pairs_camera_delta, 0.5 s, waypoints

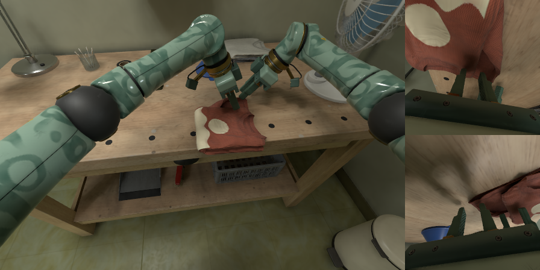R 140 -146 605, -53 48 70, -20 73 -65, 30. L 97 -101 547, 42 56 71, -12 -74 66, 27. Base. Head 0 50. Camera 1279, 0 -64 -77

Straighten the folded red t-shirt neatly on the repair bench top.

R: position x=-2 y=+7 z=+8 | L: position x=+0 y=+9 z=+9 rotation rx=+0.1 ry=+0.1 rz=+0.0
